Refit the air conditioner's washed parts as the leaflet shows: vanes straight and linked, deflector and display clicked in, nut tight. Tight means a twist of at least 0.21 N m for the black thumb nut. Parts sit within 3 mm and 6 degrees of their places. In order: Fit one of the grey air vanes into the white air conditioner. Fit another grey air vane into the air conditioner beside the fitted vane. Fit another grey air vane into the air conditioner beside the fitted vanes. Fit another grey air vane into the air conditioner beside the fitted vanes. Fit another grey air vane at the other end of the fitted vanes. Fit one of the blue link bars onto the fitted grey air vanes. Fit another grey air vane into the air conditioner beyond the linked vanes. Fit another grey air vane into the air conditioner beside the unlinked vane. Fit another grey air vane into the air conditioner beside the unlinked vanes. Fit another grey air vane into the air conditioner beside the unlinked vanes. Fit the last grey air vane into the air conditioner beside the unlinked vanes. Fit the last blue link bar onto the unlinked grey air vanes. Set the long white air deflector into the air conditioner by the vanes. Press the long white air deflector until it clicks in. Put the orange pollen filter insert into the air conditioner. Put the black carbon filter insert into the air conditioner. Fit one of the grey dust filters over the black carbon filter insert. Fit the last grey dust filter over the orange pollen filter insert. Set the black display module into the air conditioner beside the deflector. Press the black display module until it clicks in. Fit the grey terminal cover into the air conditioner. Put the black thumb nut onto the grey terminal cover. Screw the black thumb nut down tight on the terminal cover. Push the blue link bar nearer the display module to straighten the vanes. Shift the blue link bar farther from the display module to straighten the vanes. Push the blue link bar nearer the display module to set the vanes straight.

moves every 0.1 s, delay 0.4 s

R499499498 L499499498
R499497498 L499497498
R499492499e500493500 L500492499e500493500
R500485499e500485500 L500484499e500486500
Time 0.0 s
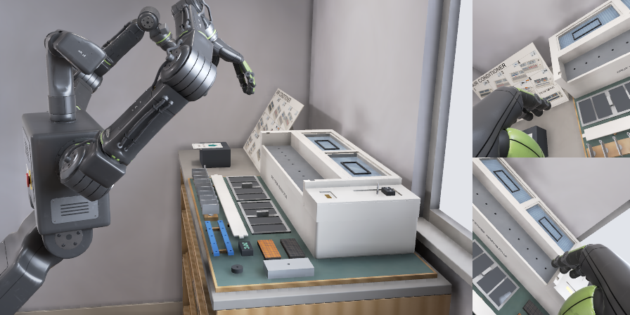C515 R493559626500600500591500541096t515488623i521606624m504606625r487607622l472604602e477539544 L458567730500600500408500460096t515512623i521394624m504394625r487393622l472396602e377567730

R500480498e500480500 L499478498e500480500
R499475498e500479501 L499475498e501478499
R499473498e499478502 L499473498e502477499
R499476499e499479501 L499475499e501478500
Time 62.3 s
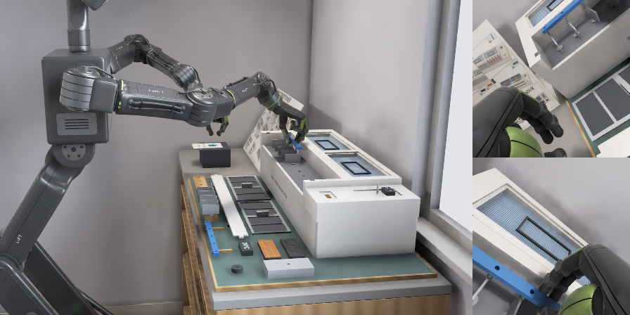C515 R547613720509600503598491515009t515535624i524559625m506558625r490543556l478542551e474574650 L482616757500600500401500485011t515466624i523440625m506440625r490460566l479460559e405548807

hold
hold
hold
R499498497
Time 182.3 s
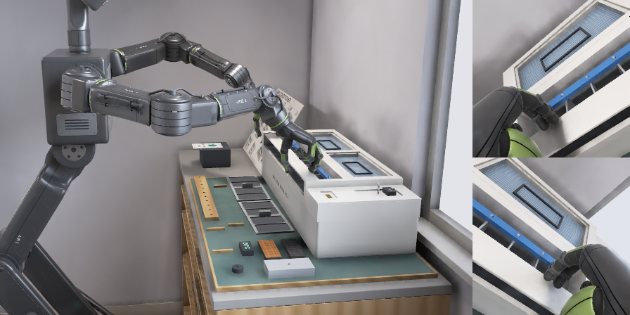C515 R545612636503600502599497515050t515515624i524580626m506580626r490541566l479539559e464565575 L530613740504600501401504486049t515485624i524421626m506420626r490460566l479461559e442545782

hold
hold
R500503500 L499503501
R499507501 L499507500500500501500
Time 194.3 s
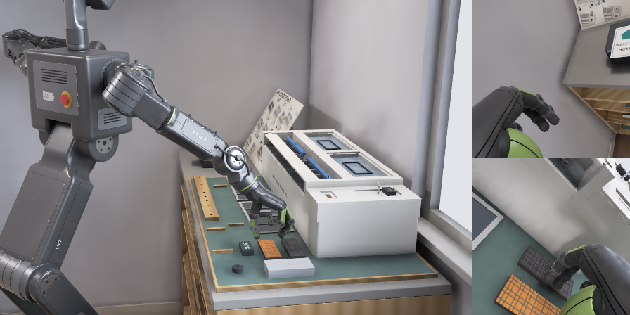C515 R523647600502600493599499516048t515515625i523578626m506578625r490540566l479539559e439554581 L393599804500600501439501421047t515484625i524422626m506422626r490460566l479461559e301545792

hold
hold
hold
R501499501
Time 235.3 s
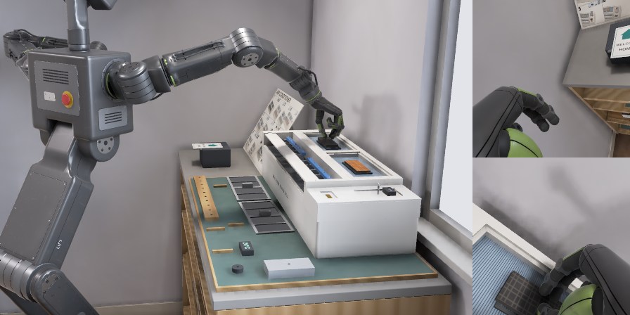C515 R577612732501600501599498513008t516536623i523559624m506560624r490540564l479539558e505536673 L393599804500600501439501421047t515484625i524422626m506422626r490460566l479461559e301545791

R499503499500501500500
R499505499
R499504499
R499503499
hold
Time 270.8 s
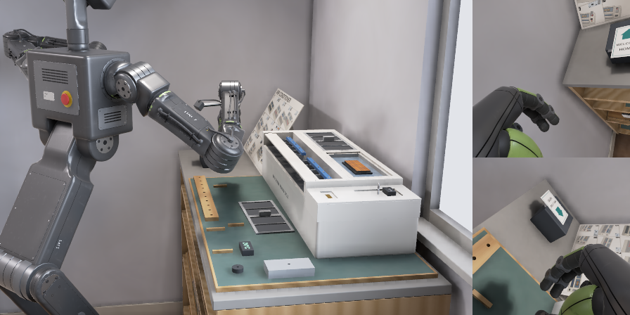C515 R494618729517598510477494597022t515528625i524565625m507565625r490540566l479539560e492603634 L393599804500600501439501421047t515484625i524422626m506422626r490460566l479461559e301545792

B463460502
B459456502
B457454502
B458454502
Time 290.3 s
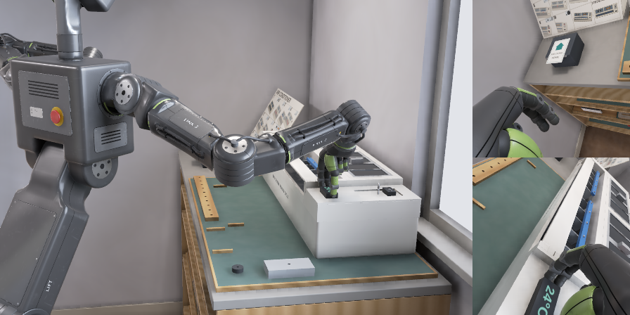C515 R559616602501600499486501599053t515513624i524581625m506581625r490543556l478542551e500585550 L403599742500600501440501420047t515484625i524422626m506422626r490460566l479461559e311545728

R498492500501500500500r500499504l501498506
R498492500
R499492497501500500500r500500502l500500503e499497498
R502494481r500500502l500500502e497498496
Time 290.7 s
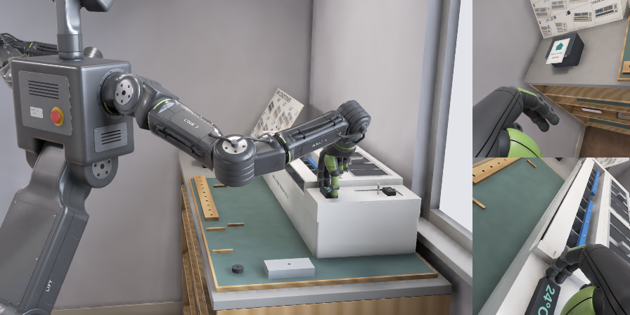C515 R559616602501600499486501599066t514507624i524587625m506587625r490541558l478541553e500585550 L403599742500600501440501420047t515484625i524422626m506422626r490460566l479461559e311545728

R504497468r500500502e496500496
R502501476r500500502
R500504491500500500500r500500502
R499506499r500500502
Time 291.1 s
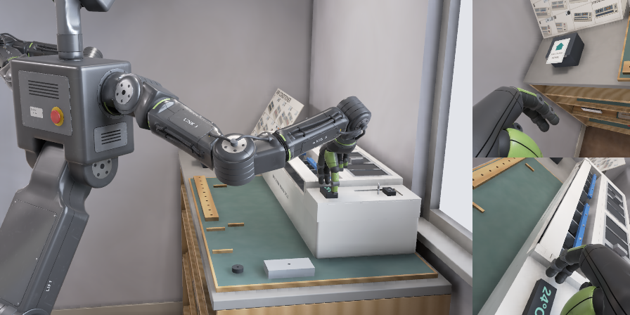C515 R559613600501600501486499599065t515507624i524587625m506587625r490540563l478540558e500584550 L403599742500600501440501420047t515484625i524422626m506422626r490460566l479461559e311545728

R499506501
R499509500
R499511499
R499514499
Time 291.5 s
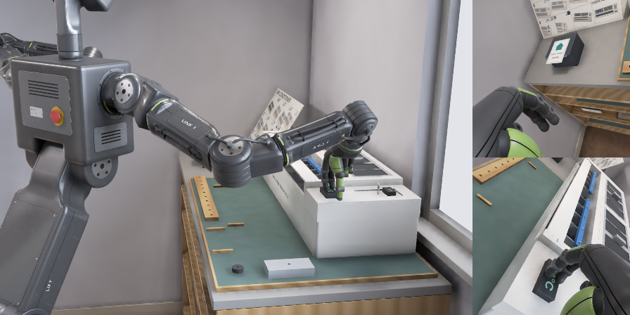C515 R560614592501600502486498599065t515507624i524587625m506587625r490540565l478539559e499585549 L403599742500600501440501420047t515484625i524422626m506422626r490460566l479461559e311545728

R499515499i500502501m500502501
R500516499
R500515499i501503501m500503502
R500510499
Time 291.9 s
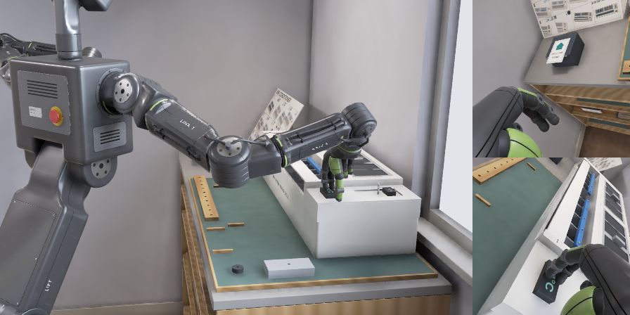C515 R560615592501600503486497599064t515507624i523585625m506585624r490540566l478539559e499585549 L403599742500600501440501420047t515484625i524422626m506422626r490460566l479461559e311545728

R500504499i501504501m501504502
R500498499m501504501
R499493503
R496493519i500500499
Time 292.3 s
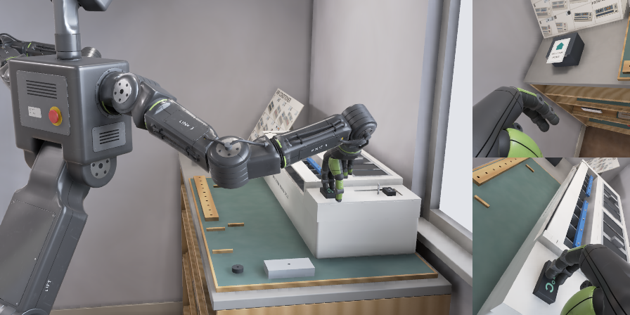C515 R560615592501600505486495599064t515507624i523585625m506585625r490540566l478539559e499586549 L402599742500600501440501420047t515484625i524422626m506422626r490460566l479461559e311545728

R493496533i500498499m500499499
R494499525
R497499509
Rm500499500
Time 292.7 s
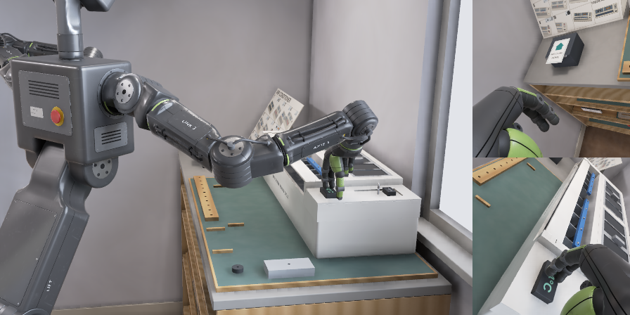C515 R560613593500600502487498599067t515507624i524589626m507589626r490540566l478539559e499585549 L403599742500600501440501420047t515484625i524422626m506422626r490460566l479461559e311545728

hold
hold
hold
R499502501
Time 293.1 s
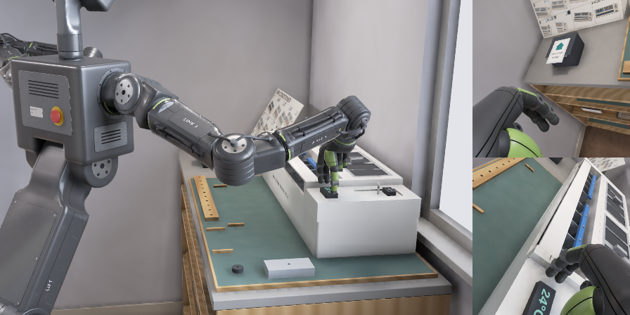C515 R559613602500600501486499599066t515507624i524587625m507588625r490540566l478539559e500584550 L403599742500600501440501420047t515484625i524422626m506422626r490460566l479461559e311545728

R499505501
R499506500
R499506499t500506500i500494500m500494500e498500498
R498504500t500511500m500489500
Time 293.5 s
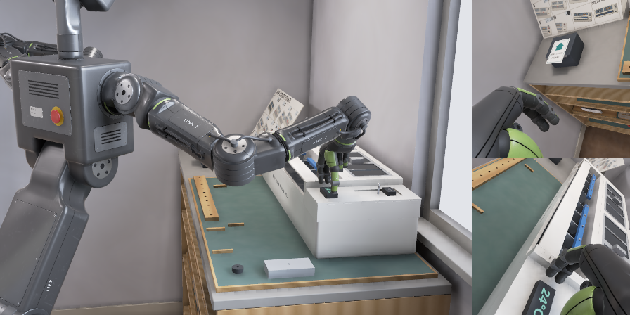C515 R559613602500600501486499599065t515507624i524587625m507587625r490540566l478539559e500584550 L403599742500600501440501420047t515484625i524422626m506422626r490460566l479461559e311545728

R498501500t500505500i500494500m500495500
Rt500504500i500495500m499500500
Rt501499500i500499500m500499500
Rt502518498i499492500m500489498r500500499l501500499
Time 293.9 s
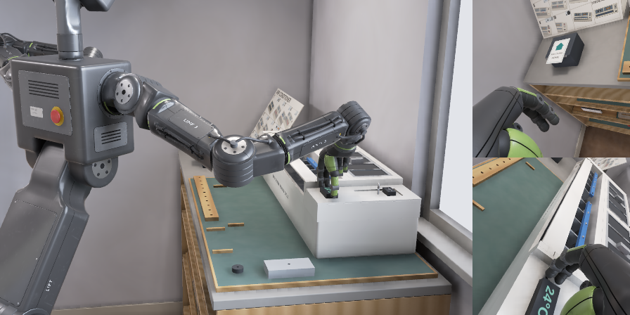C515 R559616602500600501486499599063t515508624i524585625m507586625r490540566l478539559e500585550 L403599742500600501440501420047t515484625i524422626m506422626r490460566l479461559e311545728

Rt503536491i498483498m500481495r500500497l501500497
Rt505548483i498475495m499475492
Rt504545485i498477495m499477493r500500497l501500497
R499498500t504542486r500500497
R499497500t503536490i498480497m499480495l501501498
R499496500t502528493i499484497m499484496r500500497l500500498
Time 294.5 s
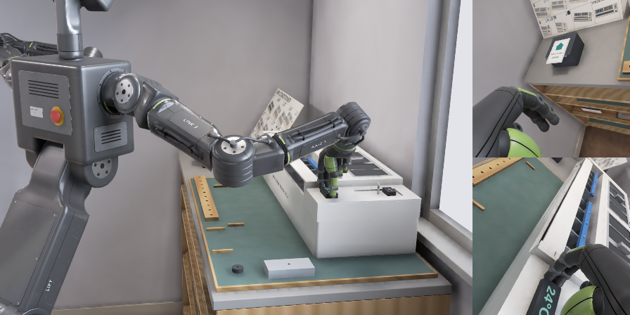C515 R559617602500600501486499599050t515515624i524580626m507580625r490540564l479539557e499585550 L403599742500600501440501420047t515484625i524422626m506422626r490460566l479461559e311545728

R499495500t502520496i499488498m500488497l500500498
Rt501515498i499491499m500490498r500501497l500500498
Rt501511499i499493500m500492499l500501498
Rt500510499i499494500m499493499r500501498
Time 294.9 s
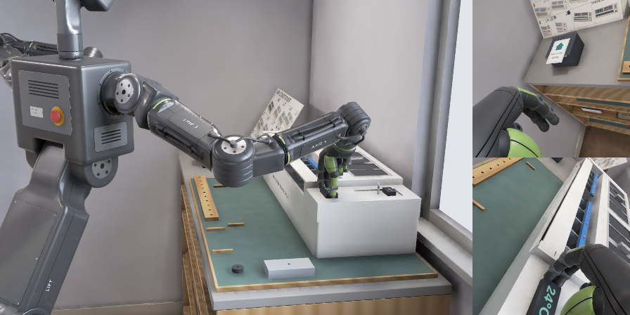C515 R559617602500600501486499599050t515515625i524580626m507580625r490540561l479540555e499585550 L403599742500600501440501420047t515484625i524422626m506422626r490460566l479461559e311545728

Rt500514498i499492499m499491498r500501498l500501499
Rt500513498i499493499m500492498r500501499
R499498500t500504500i500498500m500497500r500500501
R499500500t500499500i500501500m500501500l500499501
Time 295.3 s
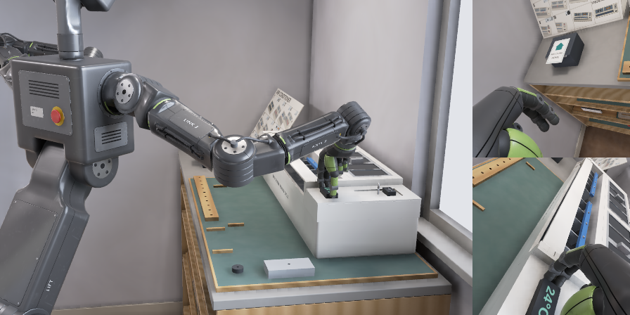C515 R559616602500600501486499599052t515514625i524580626m507580626r490541558l479540552e500585550 L403599742500600501440501420047t515484625i524422626m506422626r490460566l479461559e311545728

Rt500497500i500503500m500503500
Rt500495500i500505500m500505500
Rt500493500i500506500m500506500r500499503l500500503
Rt500496500i500503500m500503500r500498503
Rt500499500r500499505l500500502
R498498500t500499500i500501500m500501500r500500504l500500502
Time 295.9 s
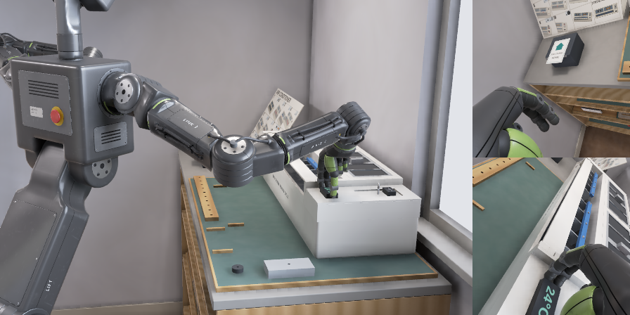C515 R559617602501600501486499599055t515512625i524582626m507582626r490541558l478540552e500585550 L403599742500600501440501420047t515484625i524422626m506422626r490460566l479461559e311545728

R497489499m500502500r500501503
R495481496r500500502
R485483484501500498500m500501499r500500502l500500502
R473491471501500495500
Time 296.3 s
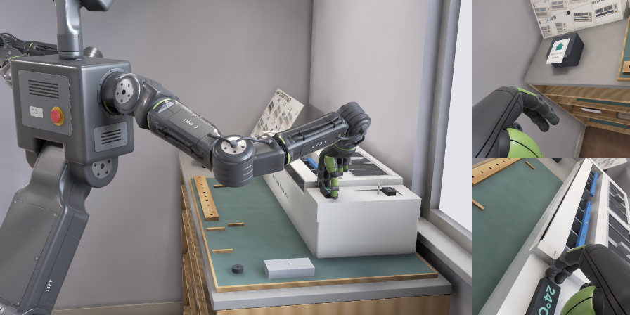C515 R559617602500600501486499599065t515506625i524586626m507587626r491539561l478540555e500585550 L403599742500600501440501420047t515484625i524422626m506422626r490460566l479461559e311545728

R467504463501500493500l501499503e463532483
R466515462501500492500e456525478
R468524464500500492500e453523481
R471528468500499492500e453525489
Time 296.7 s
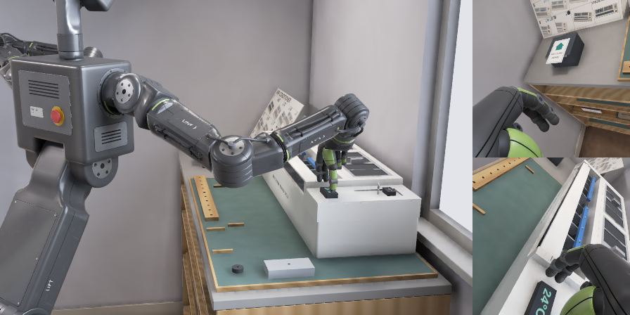C515 R556611599502600502486499599067t515506625i524587626m507588626r491540565l478540557e498587549 L403599742500600501440501420047t515484625i524422626m506422626r490460566l479461559e311545728

R474534472501499493500e455525495
R478539476501500493500
R483543481501500493500
R487545486500500493500
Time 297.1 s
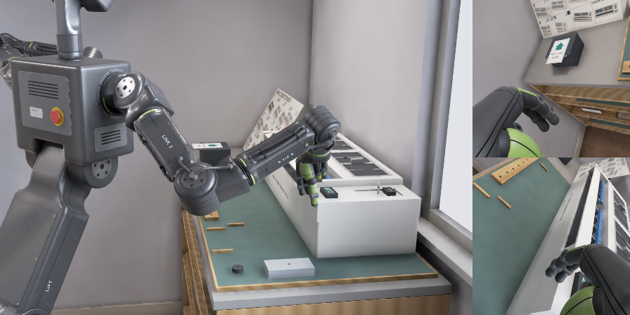C515 R543617582514599503487499599068t515505625i524587626m507588625r491540566l479539560e479599540 L403599742500600501440501420047t515484625i524422626m506422626r490460566l479461559e311545728

R492538493500500495500
R496526497500500497500
R499513500
hold
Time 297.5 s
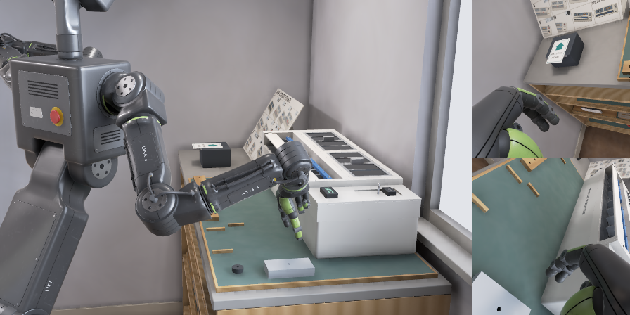C515 R535631572524597504487499599068t515505625i524587626m507588625r491540566l479539560e460610540 L403599742500600501440501420047t515484625i524422626m506422626r490460566l479461559e311545728

hold
hold
hold
R500499500
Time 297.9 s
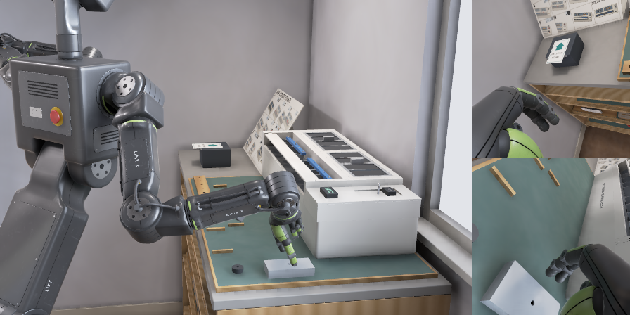C515 R532646569531595505487500599068t515505625i524587626m507588625r491540566l479539560e453615542 L403599742500600501440501420047t515484625i524422626m506422626r490460566l479461559e311545728

hold
R501499500
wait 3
Re501505505
Re503512513
Re506516519
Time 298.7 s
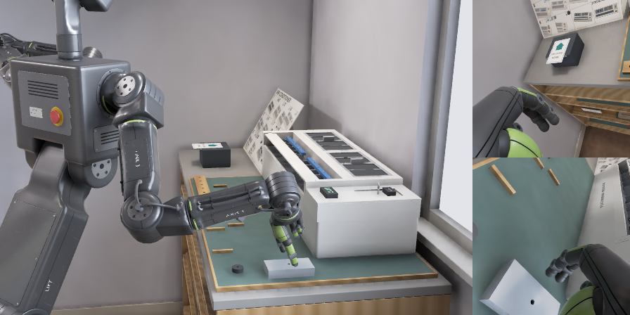C515 R532646569530595505487500599068t515505625i524587626m507588625r491540566l479539560e453614542 L403599742500600501440501420047t515484625i524422626m506422626r490460566l479461559e311545728

Re507517522
Re508515522
hold
hold
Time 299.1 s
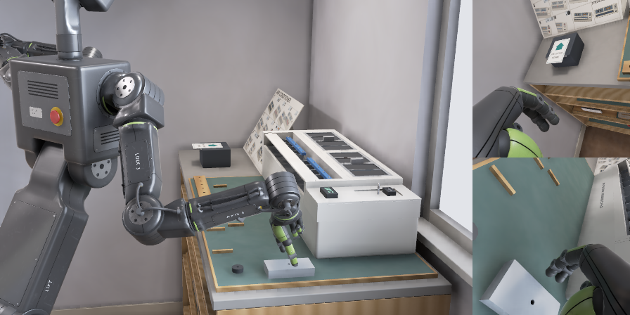C515 R532646569530595505487499599068t515505625i524587626m507588625r491540566l479539560e454617545 L403599742500600501440501420047t515484625i524422626m506422626r490460566l479461559e311545728

hold
R498506499500499500500
R497512498t500505499i500496499m500494500e492497493
R497515499t500511499i500490499m500489500e491497493
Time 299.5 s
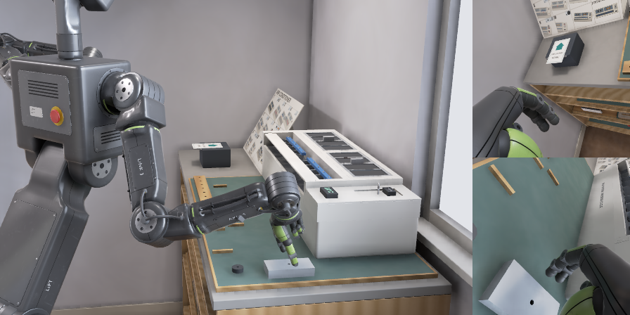C515 R532646569530595505487499599068t515505625i524587626m507588625r491540566l479539560e456623553 L403599742500600501440501420047t515484625i524422626m506422626r490460566l479461559e311545728

R498513500t500501500i500501500m500499500
R499508500t501509500i500496500m499495499r499501499l500500499
Rt501503500i500498500m500498500r499500500
Rt501512499i499492499m500493499r500500498l500500498
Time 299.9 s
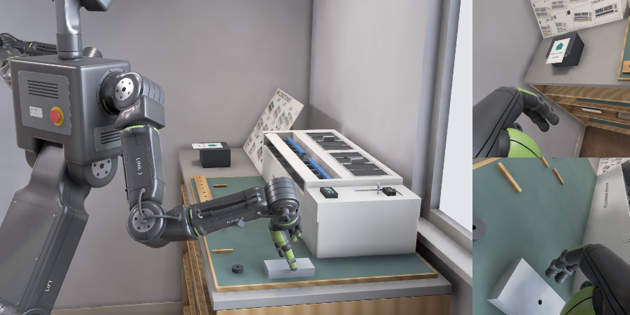C515 R532650569530595505486500599061t515508624i524585625m507585625r491540566l479539560e455622552 L403599742500600501440501420047t515484625i524422626m506422626r490460566l479461559e311545728

R500497501t501518497i499490499m500490498r500500497l501500497
R499489500t501522497i499489499m499489498
R499478499t501522496i499488499m499488498r500500497l501501497e501491488
R499465498r500500497e502482478
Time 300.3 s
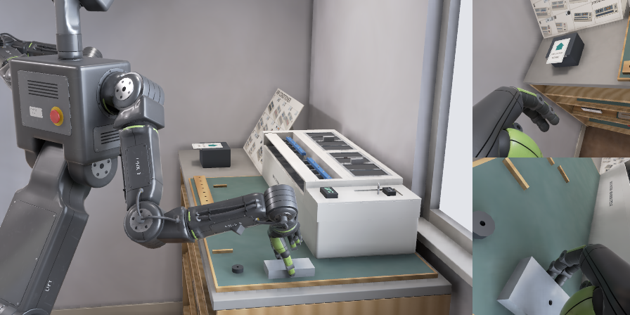C515 R531653568530595505486499599053t515513624i524581625m506581625r490540565l479539559e453622551 L403599742500600501440501420047t515484625i524422626m506422626r490460566l479461559e311545728

R499454498t501522496l500500498e504474472
R505449501r500501497l500500498e513474477
R512450506e520473481
R519453512r500501497l500501498e527471484
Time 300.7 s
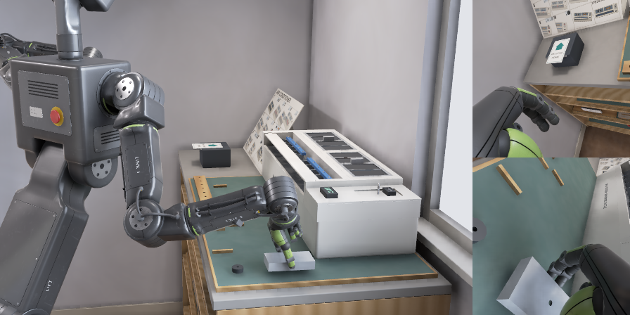C515 R531648568530595505486499599051t515514624i524580625m506580625r490540562l479539556e454621549 L403599742500600501440501420047t515484625i524422626m506422626r490460566l479461559e311545728

R524457516e533473491
R529461518e538477499
R532465521t500522496r500501499l500501499e540477503
R535469523
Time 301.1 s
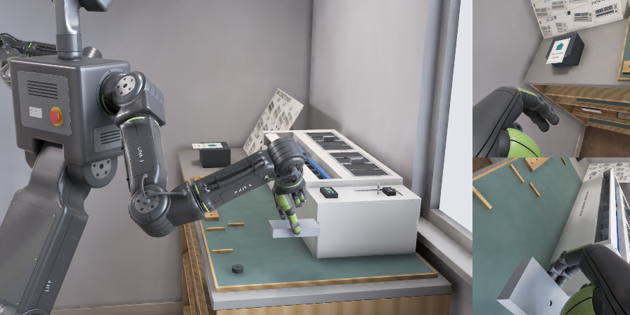C515 R534625569530595505486500599051t515514624i523580625m506580625r490541558l479540553e459609539 L403599742500600501440501420047t515484625i524422626m506422626r490460566l479461559e311545728

R537472525
R538477526500501499500r499501499
R539481527
R541486527
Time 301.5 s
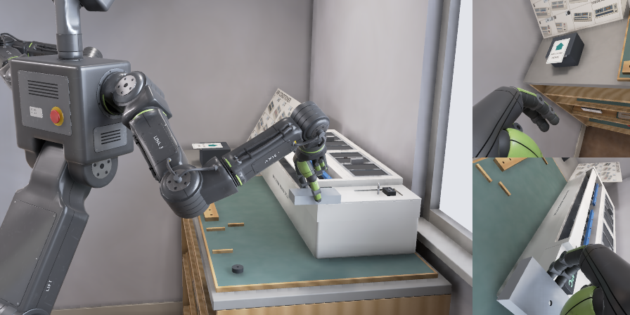C515 R548609578530595505485499599051t515514624i523580625m506580625r490542557l478541551e475598537 L403599742500600501440501420047t515484625i524422626m506422626r490460566l479461559e311545728

R541491528
R541498529
R540505528t501521497i500490499r500501500
R535515524
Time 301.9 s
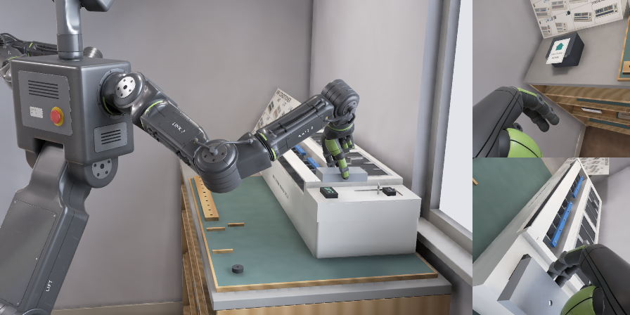C515 R565600590530595505486499599051t514514624i523580625m506580625r490542556l478542551e492586543 L403599742500600501440501420047t515484625i524422626m506422626r490460566l479461559e311545728

R528524519
R519527511
R510525504t501520497m500490498
R503517501
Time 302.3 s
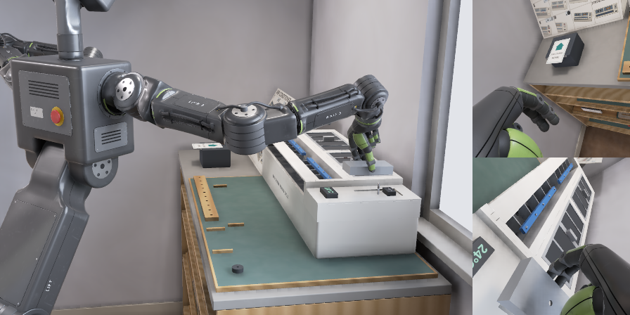C515 R583601602529595505486499599051t514514624i524580625m506580625r490543556l478542551e506568551 L403599742500600501440501420047t515484625i524422626m506422626r490460566l479461559e311545728

Rt502519497i499491499
hold
R498498500500500499500
R498499500
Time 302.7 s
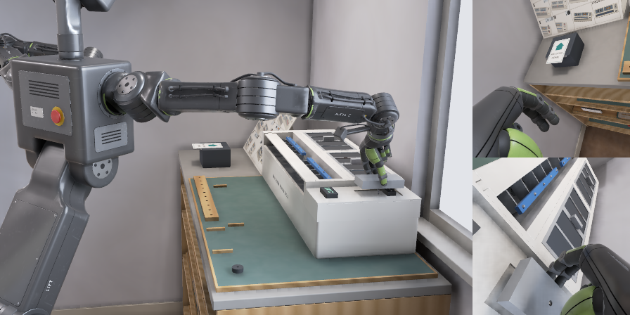C515 R590612607530595505486499599051t514514624i524579625m506580625r490543556l478542551e512553561 L403599742500600501440501420047t515484625i524422626m506422626r490460566l479461559e311545728

hold
hold
hold
R498498499
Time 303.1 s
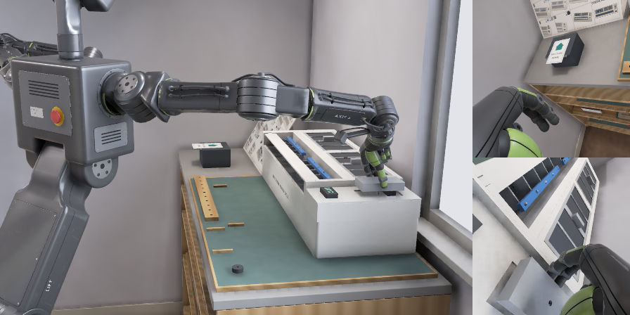C515 R591612607531595505486499599051t515514624i524580625m506580625r490543556l478542551e512554561 L403599742500600501440501420047t515484625i524422626m506422626r490460566l479461559e311545728

R497497499
hold
hold
hold
R498501500
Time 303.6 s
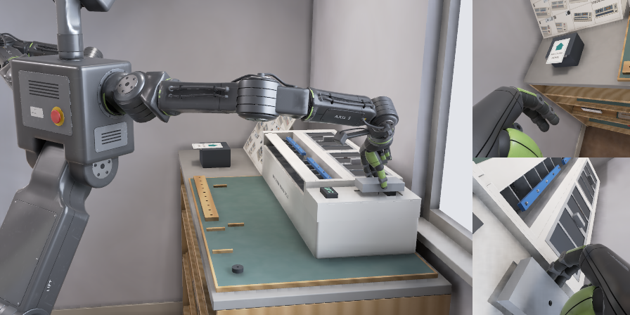C515 R591613607531595505486499599051t515514624i524580625m506580625r490543556l478542551e512554561 L403599742500600501440501420047t515484625i524422626m506422626r490460566l479461559e311545728

R497504499
R497505499501500499500
R498505499
R499504499
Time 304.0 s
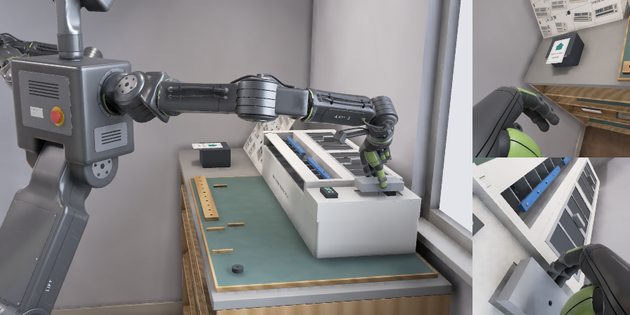C515 R590612607531595505486499599051t515514624i524580625m506580625r490543556l478542551e512554561 L403599742500600501440501420047t515484625i524422626m506422626r490460566l479461559e311545728

R499503500
R499501500
hold
Rt501520497
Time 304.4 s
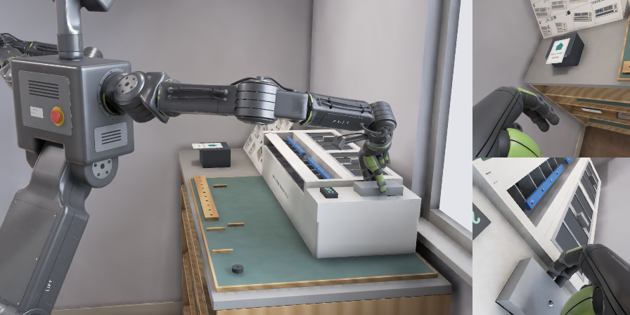C515 R590615607531595506486498599051t515514624i524580625m506580625r490543556l478542551e511555560 L403599742500600501440501420047t515484625i524422626m506422626r490460566l479461559e311545728

hold
hold
R498500500
hold
hold
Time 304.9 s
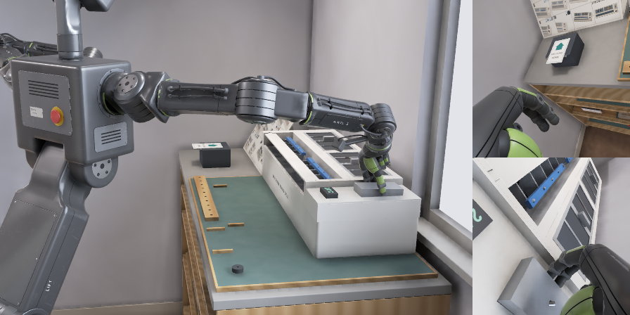C515 R590616607532595506486498599051t515514624i524580625m506580625r490543556l478542551e512555560 L403599742500600501440501420047t515484625i524422626m506422626r490460566l479461559e311545728

hold
hold
hold
hold
hold
hold
hold
hold
hold
hold
hold
hold
hold
hold
hold
hold
hold
hold
hold
Rt503521497i499490499m500489497
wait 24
R498495499500500499500
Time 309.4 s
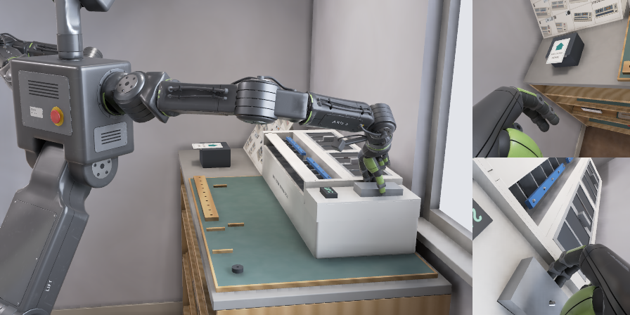C515 R590616607532595506486498599051t515514624i524579625m506579625r490543556l478542551e512555560 L403599742500600501440501420047t515484625i524422626m506422626r490460566l479461559e311545728

R498492499500500498500t501521496
R498490500500501497500
R498490500500501497500
hold
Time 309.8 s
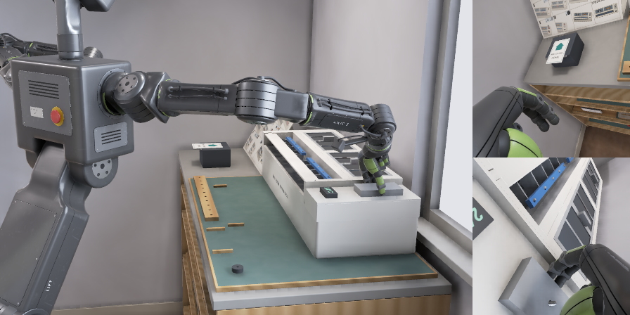C515 R590616607532595506486499599051t516514624i524579625m506579625r490543556l478542551e512555560 L403599742500600501440501420047t515484625i524422626m506422626r490460566l479461559e311545728

R499496500
R499498500t500520497
hold
hold
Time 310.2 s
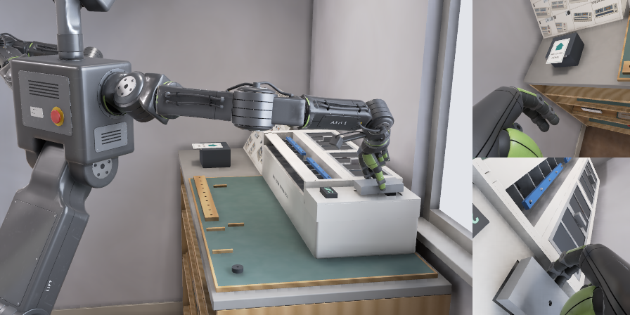C515 R590613607535593506487499599051t516514624i524580625m506579625r490543556l478542551e510558557 L403599742500600501440501420047t515484625i524422626m506422626r490460566l479461559e311545728

R499497499500499501500
R499496500500499502500
R499497501499499503500
R499499500499499503500
